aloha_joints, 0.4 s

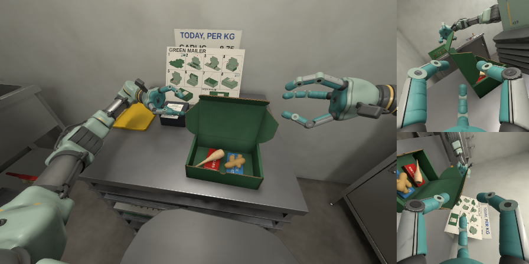R joints 118 65 -112 109 -19 44 138, 484 -144 1114, 20 96 -21, 70 1 71, 60, tips 0 -38 146, 33 19 146, -32 19 146. L joints 67 37 -49 55 -72 126 150, 530 178 1023, -34 -94 2, -94 34 6, 60, tips 0 38 146, 33 -19 147, -33 -19 147. Torso joints 259. Base. Head 11 41. Camera 108 16 1302, 73 15 -66, 20 -98 0
[1.176, 0.642, -0.847, 0.965, -1.250, 2.192, 2.616, 0.42, 0.000, 0.038, 0.146, 0.033, -0.019, 0.147, -0.033, -0.019, 0.147, 2.067, 1.127, -1.955, 1.903, -0.330, 0.763, 2.401, 0.42, 0.000, -0.038, 0.146, 0.033, 0.019, 0.146, -0.032, 0.019, 0.146, 0.259, 0.000, 0.000, 0.000, 0.200, 0.722]

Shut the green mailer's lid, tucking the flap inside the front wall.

[1.176, 0.641, -0.848, 0.963, -1.251, 2.193, 2.614, 0.42, 0.000, 0.038, 0.146, 0.033, -0.019, 0.146, -0.033, -0.019, 0.147, 1.958, 1.066, -1.989, 1.595, -0.355, 1.325, 2.310, 0.42, 0.000, -0.038, 0.146, 0.033, 0.019, 0.146, -0.033, 0.019, 0.146, 0.259, 0.000, 0.000, 0.000, 0.199, 0.722]
